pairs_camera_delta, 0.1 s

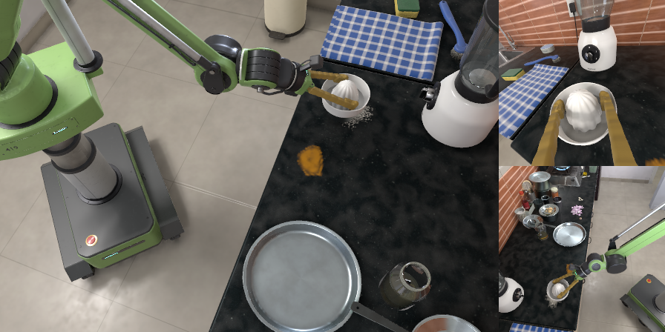R 249 -190 1047, 86 11 50, 18 86 -49, 71. Camera 1768, -6 -48 -87

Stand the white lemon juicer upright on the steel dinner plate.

position x=+0 y=+1 z=+3 rotation rx=+0.0 ry=-0.1 rz=+0.1
